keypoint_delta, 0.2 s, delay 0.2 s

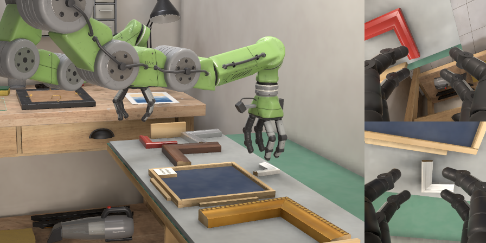R 224 427 1504, 0 100 0, -48 0 88, 57, tips 18 -41 147, 18 32 147, -18 32 147, -18 -32 147. L -141 410 1814, -1 100 0, -99 -1 10, 56, tips 18 41 147, 18 -31 147, -18 -31 147, -18 31 147. Base. Camera 1369, 0 23 97, 100 -2 0

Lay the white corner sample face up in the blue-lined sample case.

R500500500490500518510500481t500510499i500489498m500489498r500511498 L564511468543500531458499466t500488498i500514497m500514497r500486497 B500500500
